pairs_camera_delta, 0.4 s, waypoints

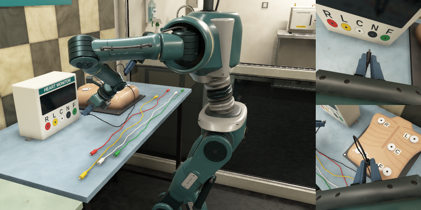R -162 -175 1515, -56 83 3, -47 -35 81, 12. L -304 29 1251, -68 58 45, 32 -32 89, 12. Base. Camera 538, 1 -94 -35

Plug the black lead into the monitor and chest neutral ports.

R: position x=-41 y=+44 z=-52 rotation rx=-6.6 ry=+1.2 rz=+6.7 grip=-12 | L: position x=-36 y=+12 z=+19 rotation rx=+0.0 ry=+2.3 rz=+0.9 grip=-11 | base forward=+0 left=+0 turn_left=+0.0
